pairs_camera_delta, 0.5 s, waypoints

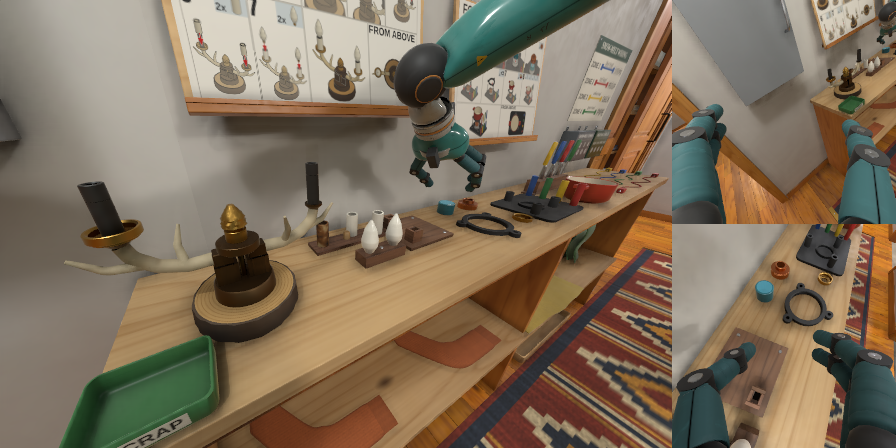R 235 -90 469, 52 45 73, 78 10 -62, 63, tips 0 -40 145, 12 40 146, -12 40 147. L -416 31 -268, -6 -22 97, 91 38 14, 126, tips 0 75 145, 12 -74 147, -12 -74 147. Base. Head -29 25. Camera 1071, 0 -91 -42

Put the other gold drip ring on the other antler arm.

R: position x=+168 y=+24 z=+84 rotation rx=+2.4 ry=+10.7 rz=+2.8 grip=+1 thumb thumb_x=+0 thumb_y=+0 thumb_z=+0 index index_x=+0 index_y=+0 index_z=+0 middle middle_x=+0 middle_y=+0 middle_z=+0 | L: position x=+0 y=+0 z=+0 | base forward=+0 left=+0 turn_left=+0.0
